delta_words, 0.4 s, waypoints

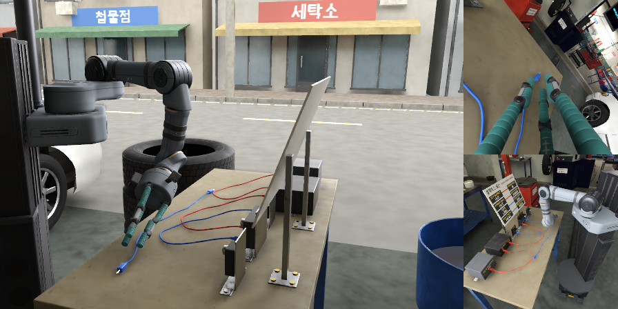R -229 411 883, -18 42 -89, -8 -91 -41, 28. Base. Camera 461, 0 23 97, 100 -1 0

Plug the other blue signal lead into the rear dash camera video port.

R left 10 down 15 near 45 cw 1 B500500500
